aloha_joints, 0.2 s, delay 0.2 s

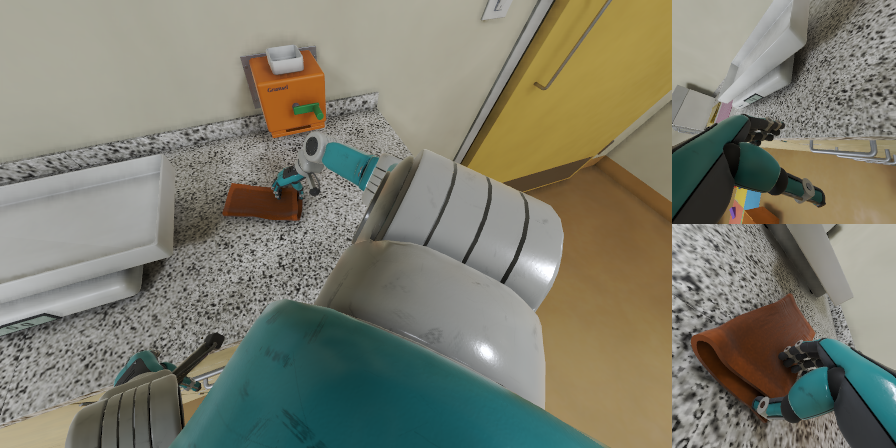R joints 11 48 -1 59 85 -54 -63, 325 -361 16, 5 3 -100, 90 42 6, 42, tips 10 5 82, 14 57 83, 3 57 83, -8 57 80, -19 58 72. L joints 10 12 -48 132 -15 -103 44, 254 19 100, 0 0 -100, -100 0 0, 63, tips 10 8 81, 14 -69 82, 3 -70 83, -8 -70 80, -19 -69 68. Torso joints 498. Camera 55 -66 476, 24 -49 -84, -90 -44 0
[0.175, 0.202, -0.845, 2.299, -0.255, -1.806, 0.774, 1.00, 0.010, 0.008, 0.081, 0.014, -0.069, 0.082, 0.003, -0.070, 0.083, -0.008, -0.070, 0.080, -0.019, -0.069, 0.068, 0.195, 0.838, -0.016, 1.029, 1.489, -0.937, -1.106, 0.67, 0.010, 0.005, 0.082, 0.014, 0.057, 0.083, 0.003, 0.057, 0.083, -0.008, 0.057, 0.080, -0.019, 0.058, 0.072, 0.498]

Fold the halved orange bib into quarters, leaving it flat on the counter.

[0.175, 0.201, -0.846, 2.298, -0.256, -1.806, 0.774, 1.00, 0.010, 0.008, 0.081, 0.014, -0.069, 0.082, 0.003, -0.070, 0.083, -0.008, -0.070, 0.080, -0.019, -0.069, 0.068, 0.233, 0.826, -0.035, 1.002, 1.474, -0.939, -1.106, 0.44, 0.010, 0.011, 0.082, 0.014, 0.049, 0.083, 0.003, 0.048, 0.083, -0.008, 0.049, 0.080, -0.019, 0.048, 0.072, 0.498]
